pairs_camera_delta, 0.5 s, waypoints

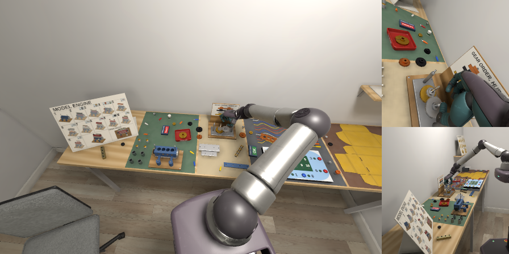R 233 -22 1018, -2 61 79, -65 -61 46, 14, tips 17 26 107, 17 68 108, 6 44 74, -10 40 66, -21 39 60. Base. Camera 879, 0 -63 -78

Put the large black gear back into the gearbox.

position x=-127 y=-19 z=+9 rotation rx=-0.1 ry=+0.0 rz=-0.1 grip=+1 thumb thumb_x=+0 thumb_y=-1 thumb_z=+0 index index_x=+0 index_y=+0 index_z=+0 middle middle_x=+0 middle_y=+0 middle_z=+0 ring ring_x=+0 ring_y=+0 ring_z=+0 little little_x=+0 little_y=+0 little_z=+0 | base forward=+0 left=+0 turn_left=+0.0
